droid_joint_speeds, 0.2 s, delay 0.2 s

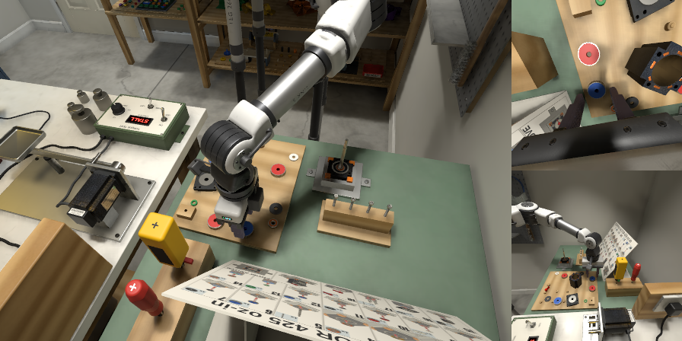R joints -49 98 106 82 80 76 59, 819 104 54, 0 0 -100, -100 -1 0, 47. Torso joints 638. Base. Camera 1103 255 612, -58 -23 -78, -29 96 -7

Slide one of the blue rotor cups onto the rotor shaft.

[0.01, -0.04, 0.03, -0.01, 0.03, -0.03, 0.00, 0.57, 0.000, 0.000, 0.000, 0.00]
